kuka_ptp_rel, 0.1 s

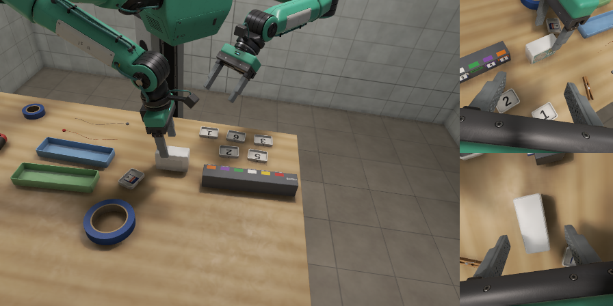R joints -40 113 24 111 104 -58 -11, 519 -433 912, 11 12 -99, 65 -76 -2, 75. L joints 92 4 -91 91 -90 44 2, 526 -260 1012, 6 -71 -70, -100 -7 -1, 80. Torso joints 586. Camera 1059 -813 1477, -48 57 -67, 70 71 10

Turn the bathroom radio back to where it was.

R: PTP_REL {A1 -0.13, A2 0.00, A3 0.15, A4 0.36, A5 -0.45, A6 0.74, A7 0.09}
